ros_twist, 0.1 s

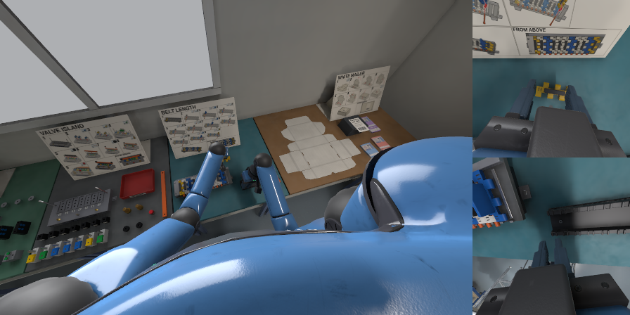R 385 -151 67, 0 29 -96, 1 -96 -29, 14. L 614 -69 72, 49 -10 -87, -20 -98 0, 54. Base. Camera 96 -20 848, 51 -14 -85, -27 -96 0

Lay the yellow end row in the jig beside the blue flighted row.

right_twist: {linear: {x: -0.028, y: -0.254, z: -0.008}, angular: {x: -0.45, y: 0.05, z: 0.00}}
right_gripper: {position: 0.014}
left_twist: {linear: {x: 0.002, y: -0.015, z: 0.003}, angular: {x: 0.00, y: 0.00, z: 0.00}}
left_gripper: {position: 0.054}
cmd_vel: {linear: {x: 0.000, y: 0.000}, angular: {z: 0.00}}
